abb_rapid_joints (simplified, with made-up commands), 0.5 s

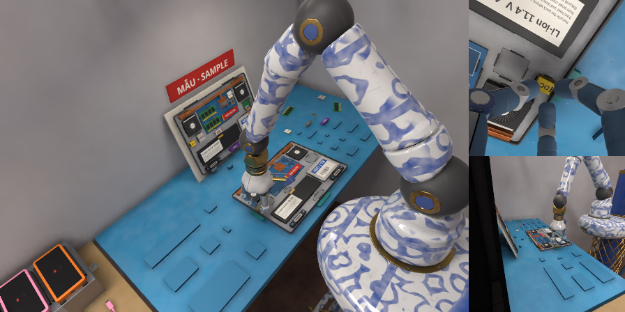R joints 0 39 8 121 -13 21 -71, 442 43 39, 0 0 -100, 1 100 0, 17, tips 0 -16 147, 15 8 147, -14 8 147. Torso joints 579. Base. Camera 40 474 775, 56 -49 -67, -73 -67 -12
MoveAbsJ [0.2,38.5,7.7,121.3,-13.4,20.9,-71.1], v10, fine, tool0;
g_MoveTo 16.8;
Set_thumb [0.0,-16.5,146.8];
Set_index [14.6,8.3,146.6];
Set_middle [-13.7,8.1,146.6];
Set_torso [579.1];
Set_base [0.0,0.0,0.0];

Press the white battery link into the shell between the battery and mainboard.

MoveAbsJ [0.8,36.6,8.4,121.5,-13.0,22.7,-71.4], v30, fine, tool0;
g_MoveTo 20.5;
Set_thumb [0.0,-18.5,146.8];
Set_index [15.8,9.5,146.6];
Set_middle [-15.8,9.1,146.6];
